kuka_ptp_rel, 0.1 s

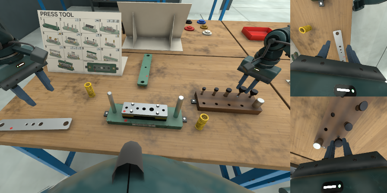R joints 87 69 -92 84 -91 84 -110, 475 -451 929, 1 0 -100, 82 58 0, 24. L joints 127 60 -120 116 -73 85 -67, 400 270 1041, 0 0 -100, -89 46 0, 52. Torso joints 399. Base. Head -5 48. Camera 108 -7 1325, 67 -6 -74, -9 -100 0

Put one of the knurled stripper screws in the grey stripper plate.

R: PTP_REL {A1 1.53, A2 0.09, A3 1.01, A4 0.37, A5 0.31, A6 2.49, A7 0.26}
R: GRIP(0.4)
